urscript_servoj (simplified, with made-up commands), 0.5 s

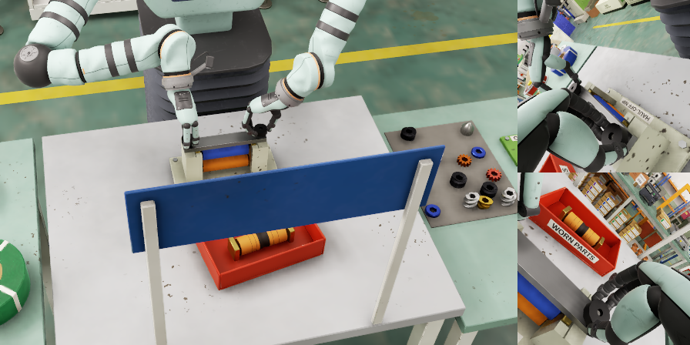R joints 63 50 -56 130 79 -119 122, 442 -111 120, 0 0 -100, 100 1 0, 19, tips 7 22 104, 20 54 105, 2 55 105. L joints 128 40 -139 102 8 34 64, 443 49 121, 1 0 -100, 18 98 0, 20, tips 18 -23 104, 15 -58 106, 2 -53 105. Torso joints 242. Base. Camera 1574 -275 1263, -65 19 -74, 23 97 5
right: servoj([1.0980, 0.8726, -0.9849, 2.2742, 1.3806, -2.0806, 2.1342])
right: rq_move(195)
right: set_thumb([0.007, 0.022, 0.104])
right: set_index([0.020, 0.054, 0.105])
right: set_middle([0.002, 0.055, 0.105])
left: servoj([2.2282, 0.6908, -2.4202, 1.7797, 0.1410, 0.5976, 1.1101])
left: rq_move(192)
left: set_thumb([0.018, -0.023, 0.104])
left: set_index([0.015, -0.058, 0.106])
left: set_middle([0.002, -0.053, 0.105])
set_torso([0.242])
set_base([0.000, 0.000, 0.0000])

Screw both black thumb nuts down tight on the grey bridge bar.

right: servoj([1.1736, 0.8401, -1.0618, 2.2540, 1.4997, -2.2660, 2.4524])
right: rq_move(243)
right: set_thumb([0.023, 0.052, 0.091])
right: set_index([0.017, 0.033, 0.096])
right: set_middle([0.003, 0.045, 0.101])
left: servoj([2.2322, 0.6883, -2.4239, 1.7846, 0.1322, 0.6111, 1.1067])
left: rq_move(241)
left: set_thumb([0.005, -0.053, 0.089])
left: set_index([0.016, -0.029, 0.094])
left: set_middle([0.005, -0.043, 0.100])
set_base([0.000, 0.000, -0.0003])
